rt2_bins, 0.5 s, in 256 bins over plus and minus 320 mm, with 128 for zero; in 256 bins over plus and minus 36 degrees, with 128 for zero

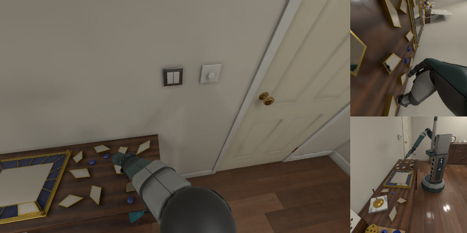R -25 667 862, 42 50 -76, -76 65 0, 39, tips 15 10 124, 15 84 126, 6 44 74. Base. Head 57 46. Camera -16 241 1514, 38 59 -72, 84 -54 0

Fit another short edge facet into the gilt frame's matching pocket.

0 122 156 122 128 128 128 151 128 128 128 128 128 128 128 128 128 128 128 128 128 128
